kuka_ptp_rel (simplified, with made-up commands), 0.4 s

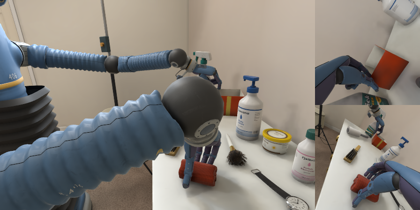R joints 46 59 -22 82 93 -79 -37, 757 -579 27, -5 12 -99, 70 72 5, 71, tips 15 -2 142, 23 84 142, 6 85 142, -10 85 137. L joints 84 7 -74 62 32 -52 28, 1030 -131 86, 43 12 -90, -79 52 -31, 11, tips 16 -22 145, 15 -60 141, 6 -36 79, -8 -32 70. Torso joints 273. Camera 623 -909 318, 15 93 -33, 98 -18 -5

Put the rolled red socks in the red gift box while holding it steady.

R: PTP_REL {A1 -0.08, A2 -0.02, A3 0.01, A4 -0.17, A5 0.02, A6 0.04, A7 -0.21}
R: GRIP(45.0)
R: SET_thumb({thumb_x 0.1, thumb_y 14.0, thumb_z 1.2})
R: SET_index({index_x -0.1, index_y -14.0, index_z 0.0})
R: SET_middle({middle_x 0.0, middle_y -13.9, middle_z 0.1})
R: SET_ring({ring_x 0.0, ring_y -13.9, ring_z 0.1})
L: PTP_REL {A1 -0.17, A2 0.01, A3 -0.03, A4 0.10, A5 -0.21, A6 0.02, A7 0.14}
L: GRIP(0.6)
L: SET_thumb({thumb_x 0.1, thumb_y -4.6, thumb_z -0.9})
L: SET_index({index_x 0.1, index_y 8.1, index_z 0.3})
